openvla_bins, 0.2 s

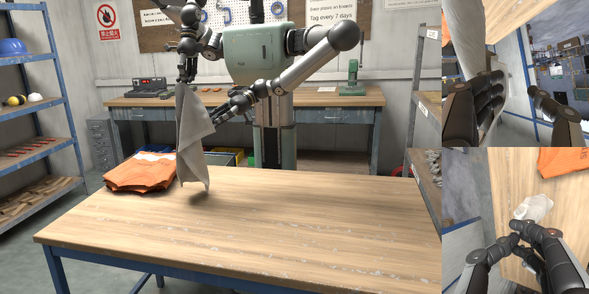R -135 -249 1248, -11 99 0, 27 3 96, 0, tips 0 -2 142, 23 0 143, 0 14 149, -23 0 143. L -20 -96 1253, -77 56 -31, 39 2 -92, 36, tips 0 28 145, 23 -26 147, 0 -26 147, -23 -26 147. Base. Camera 1449, -8 -94 -33

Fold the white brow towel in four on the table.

128 128 128 128 128 128 0 128 128 128 128 128 128 128 128 128 128 128 128 127 130 127 128 133 146 73 128 128 128 128 128 128 128 128 128 128 128 128 128 128 128
